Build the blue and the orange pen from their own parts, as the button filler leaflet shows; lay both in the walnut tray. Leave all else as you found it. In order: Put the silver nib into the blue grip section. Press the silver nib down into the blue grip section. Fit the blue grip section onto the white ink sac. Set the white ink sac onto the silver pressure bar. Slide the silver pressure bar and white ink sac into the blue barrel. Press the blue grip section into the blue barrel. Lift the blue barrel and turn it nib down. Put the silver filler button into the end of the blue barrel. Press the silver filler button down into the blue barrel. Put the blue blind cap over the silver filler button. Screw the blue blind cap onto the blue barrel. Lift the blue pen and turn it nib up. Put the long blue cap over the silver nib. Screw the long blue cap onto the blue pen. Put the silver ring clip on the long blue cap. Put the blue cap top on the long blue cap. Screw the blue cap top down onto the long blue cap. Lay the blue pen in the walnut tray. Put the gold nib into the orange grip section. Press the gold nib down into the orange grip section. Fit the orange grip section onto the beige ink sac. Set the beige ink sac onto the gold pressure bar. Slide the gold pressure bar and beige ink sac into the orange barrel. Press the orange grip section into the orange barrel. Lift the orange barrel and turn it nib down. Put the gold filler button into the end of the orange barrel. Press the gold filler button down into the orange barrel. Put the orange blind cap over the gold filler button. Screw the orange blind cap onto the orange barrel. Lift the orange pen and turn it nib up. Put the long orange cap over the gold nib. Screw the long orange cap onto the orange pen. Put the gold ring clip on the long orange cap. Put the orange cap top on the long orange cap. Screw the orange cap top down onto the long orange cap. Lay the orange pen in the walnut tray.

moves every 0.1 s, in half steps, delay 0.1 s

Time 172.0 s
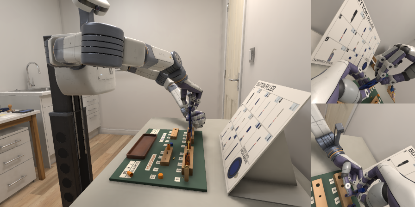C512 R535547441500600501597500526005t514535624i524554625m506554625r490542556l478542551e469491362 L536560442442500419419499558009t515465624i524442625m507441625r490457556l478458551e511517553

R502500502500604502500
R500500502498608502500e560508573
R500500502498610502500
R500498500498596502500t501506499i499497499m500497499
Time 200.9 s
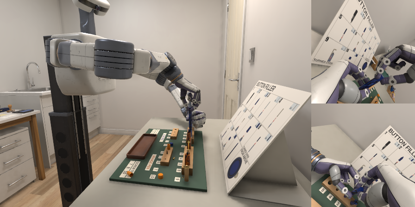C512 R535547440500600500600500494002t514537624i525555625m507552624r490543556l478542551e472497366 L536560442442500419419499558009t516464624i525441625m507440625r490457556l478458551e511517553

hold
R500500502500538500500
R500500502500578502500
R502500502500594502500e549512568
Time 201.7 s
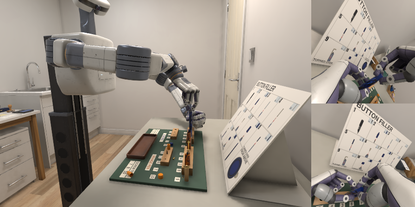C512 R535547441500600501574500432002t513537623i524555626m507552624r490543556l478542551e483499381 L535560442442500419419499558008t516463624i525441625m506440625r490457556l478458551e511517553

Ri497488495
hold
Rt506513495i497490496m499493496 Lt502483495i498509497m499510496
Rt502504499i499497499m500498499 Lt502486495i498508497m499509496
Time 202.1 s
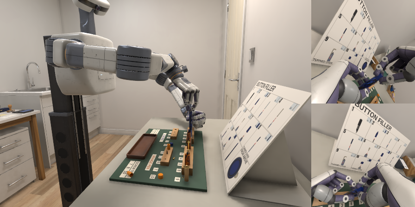C512 R535547441500600501573500432000t514538623i526555625m507551624r490543556l478542551e483499381 L536560442442500419419499558008t516463624i525441625m506440625r490457556l478458551e511517553

Rt500499500i500501500m500502500 Lt502489497i498507498m499508497
Rt500496500i500503500m500505501 Lt502490497
Rt500495500i500505500m500506501 Lt501491498m500507497
Rt501492501i499508500m500511501r500499502l501498502
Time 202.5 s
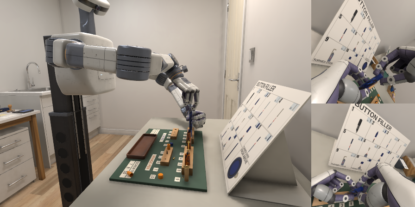C512 R535547440500600500573500431008t513534623i526559626m506555624r490543556l478542551e483499381 L536560442442500419419499558009t516465624i524441625m506441626r490457556l478458551e511517553

Rt501495501i498506500r500498506l500499503 Lt501491497i499505498m500505497
Rt501498501i498503500r500499504l501498505 Lm500505498
R500500500500494500500m500501500r500499503l500499503
R500500500500464500500t501501500r500500502l501498503e484486469
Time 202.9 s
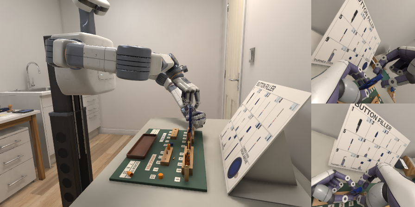C512 R535547440500600500573500432019t514530625i524564626m506564625r490541561l478540555e483499381 L536560442442500419419499558009t516465624i524441625m506441625r490457556l478458551e511517553

R500500500500430500500i500499500l501499503
R498500500502412500500r500500502 Li499504499
R498500500502408500500r500500502e449490432 Lt501491498
R500500500502408498500r500500502l500500501
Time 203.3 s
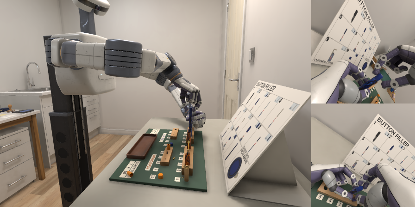C512 R534547441499600501597501475018t515530625i524563626m506563625r490541563l479539558e477497372 L536560442442500419419499558009t516465624i524441625m506441625r490457556l478458551e511517553

R502500500500410498500r500500502e455488449
R500500500500410498500
R500498500502416498500
R502500498502444498500
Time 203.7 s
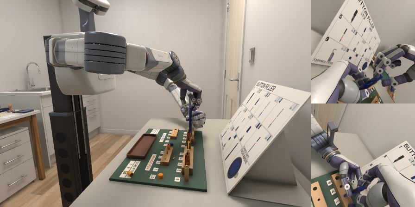C512 R534547441500600500592500539018t515531624i524563626m506563625r490541565l479539559e468494361 L536560442442500419419499558009t516465625i524441625m506441625r490457556l478458551e511517553

hold
R500500500502496500500
hold
R500500500
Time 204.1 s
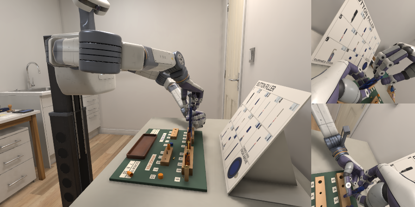C512 R535547440500600501584499554018t515531624i524563626m506563625r490541565l479539559e466494359 L536560442442500419419499558009t516465625i524441625m506441625r490457556l478458551e511517553

hold
R504502503499500504500
R505502505499500506500t500505500i500494500m500496501
hold
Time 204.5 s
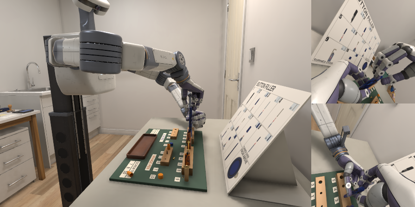C512 R535547441498600501584501554018t515531624i524563626m506563625r490541565l479539559e466494360 L536560442442500419419499558009t516465625i524441625m506441625r490457556l478458551e511517553

R502500502500500502500t500505500i500493500m500495500
Rt500505500i499493500m500494500
Rt500505500i499493500m500494500
Rt500503499i499497499m500498499
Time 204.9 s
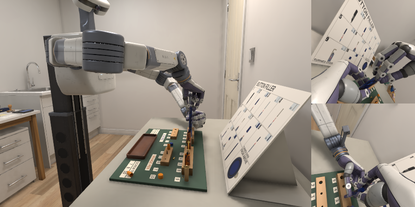C512 R535547441497600501584502554006t515535625i524555627m507558626r490541565l479539559e467494361 L536560442442500419419499558009t516465625i524441625m506441625r490457556l478458551e511517553

Rt501508497i499497498m500498498r500500499l500501499
Rt501512495i499496497m499496496r500500497l501500497
Rt501510497i500499498m499497498
Rr500500497l501500497
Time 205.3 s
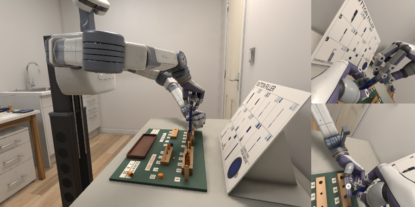C512 R535547441497600501584502554004t515537624i524553626m506557625r490541563l479539557e467494361 L536560442442500419419499558009t516465625i524441625m506441625r490457556l478458551e511517553

Rt501507498r500500497
Ri499496499l500500498
Rr500500497l500500498
hold
Rm500496498r500501497l500501498
